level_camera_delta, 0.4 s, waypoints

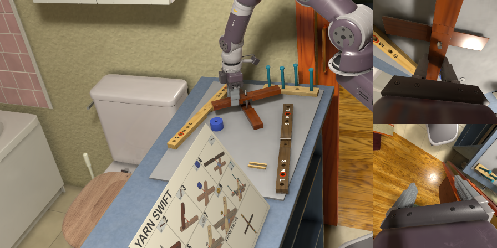R 589 767 1626, 0 100 0, -96 0 -30, 94. L 6 1007 1565, -8 100 -2, 21 0 -98, 33. Base. Camera 1078, -9 57 82, 99 16 0

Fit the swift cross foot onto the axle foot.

R500500500 L500539500500501500467 B500500500
